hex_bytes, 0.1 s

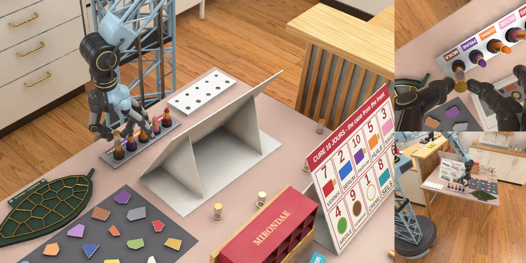R -211 1023 1100, 6 100 1, 97 -6 24, 17, tips 0 -21 176, 30 94 176, 0 20 177, -30 95 176. Base. Camera 1982, 1 68 74, 100 -2 0

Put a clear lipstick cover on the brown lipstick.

7FF7F8842800800800FB7800800800800800800800800800800800800800800800
